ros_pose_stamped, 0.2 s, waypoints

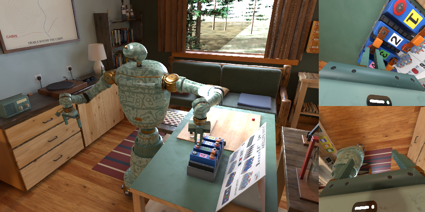R 376 -430 48, -9 -1 -100, 0 -100 1, 110. L 451 502 152, 0 -1 -100, -21 98 -1, 15. Base. Camera 1414 668 802, -85 -34 -41, -36 93 -2
right_pose: {position: {x: 0.3760, y: -0.4301, z: 0.0484}, orientation: {x: 0.999, y: 0.001, z: -0.046, w: 0.003}}
right_gripper: {position: 0.1100}
left_pose: {position: {x: 0.4509, y: 0.5023, z: 0.1522}, orientation: {x: -0.106, y: 0.994, z: -0.004, w: 0.002}}
left_gripper: {position: 0.0151}
base: {forward: 0.0000, left: 0.0000, turn_left: 0.000}

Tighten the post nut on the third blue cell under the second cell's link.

right_pose: {position: {x: 0.3760, y: -0.4301, z: 0.0484}, orientation: {x: 0.999, y: 0.001, z: -0.047, w: 0.003}}
left_pose: {position: {x: 0.4509, y: 0.5014, z: 0.1448}, orientation: {x: -0.132, y: 0.991, z: -0.004, w: -0.001}}
